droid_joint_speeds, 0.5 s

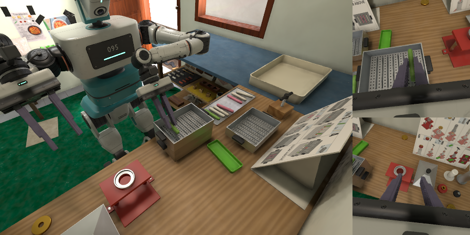R joints 62 72 -22 131 -100 98 42, 450 -315 271, 66 7 -74, 10 -99 0, 52. L joints 90 17 -85 114 -128 93 87, 498 -8 135, 64 -8 -77, -13 -99 0, 15. Torso joints 267. Base. Camera 858 -308 600, -54 49 -68, 69 72 -3

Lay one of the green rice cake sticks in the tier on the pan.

[0.01, -0.01, -0.01, 0.00, 0.00, 0.01, 0.00, 0.60, -0.04, 0.00, -0.04, 0.00, -0.05, -0.02, 0.02, 0.89, -0.001, 0.000, 0.000, 0.000]
